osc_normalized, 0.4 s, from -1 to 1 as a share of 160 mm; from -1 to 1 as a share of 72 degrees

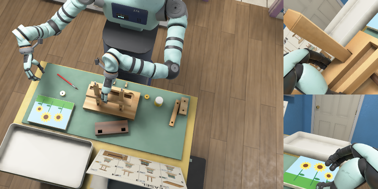R 514 -352 182, 19 59 -79, 98 -15 13, 33, tips 13 16 104, 20 62 105, 6 62 105. L 531 -10 180, -1 4 -100, -100 0 1, 54, tips 12 -6 105, 20 -73 106, 6 -73 105. Base. Camera 999 161 1312, -41 -1 -91, -21 97 9

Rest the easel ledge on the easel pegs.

[0.000, 0.000, 0.000, 0.000, 0.000, 0.000, 0.16, 0.000, 0.000, 0.000, 0.000, 0.000, 0.000, 0.000, 0.000, 0.000, -0.001, -0.002, -0.311, 0.000, 0.000, 0.000, 0.01, 0.000, 0.000, 0.000, 0.000, 0.000, 0.000, 0.000, 0.000, 0.000, 0.000, 0.000, 0.000]
